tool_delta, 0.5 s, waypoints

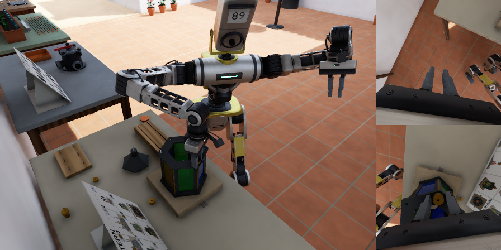R 24 655 626, 0 100 1, -41 1 -91, 34. L 543 485 799, 5 92 -39, -79 27 55, 20. Base. Camera 873, -1 62 79, 100 1 0

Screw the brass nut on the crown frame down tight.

R500500501500500370501 L500500500 B500500500
